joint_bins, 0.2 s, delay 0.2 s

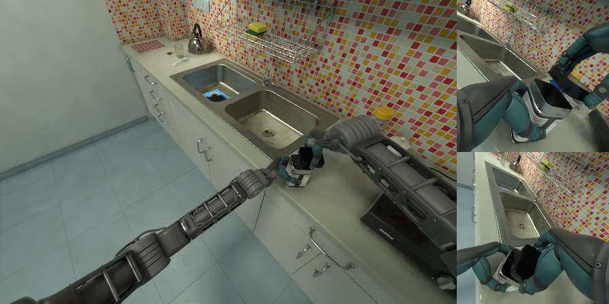R joints 92 13 -93 56 -103 55 -152, 730 -17 153, -1 0 -100, 93 36 0, 75, tips 15 2 125, 21 92 126, 4 92 125, -13 91 121. L joints 33 9 -32 75 17 -29 82, 723 4 53, 39 -82 -42, -90 -43 0, 69, tips 15 -5 125, 21 -88 126, 4 -89 125, -13 -89 121. Torso joints 337. Camera 230 37 639, 59 31 -75, 46 -89 0

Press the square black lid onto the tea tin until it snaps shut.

128 128 128 129 128 128 129 160 128 128 128 128 128 128 128 128 128 128 128 128 128 128 128 128 128 128 128 142 127 129 129 128 128 128 128 128 128 128 128 128 128
